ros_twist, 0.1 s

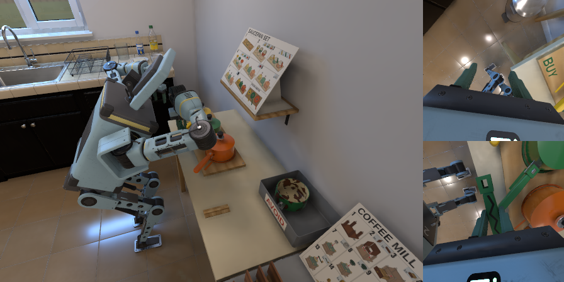R 361 -43 932, 0 0 -100, 100 -1 0, 24. L 299 424 885, -1 0 -100, 66 -75 -1, 70. Base. Camera 212 -1022 1602, 24 75 -62, 95 -32 -1

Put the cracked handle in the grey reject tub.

right_twist: {linear: {x: 0.061, y: -0.254, z: 0.002}, angular: {x: 0.00, y: 0.00, z: 0.00}}
right_gripper: {position: 0.000}
left_twist: {linear: {x: 0.000, y: 0.000, z: 0.000}, angular: {x: 0.00, y: 0.00, z: 0.00}}
left_gripper: {position: 0.070}
cmd_vel: {linear: {x: 0.000, y: 0.000}, angular: {z: 0.00}}
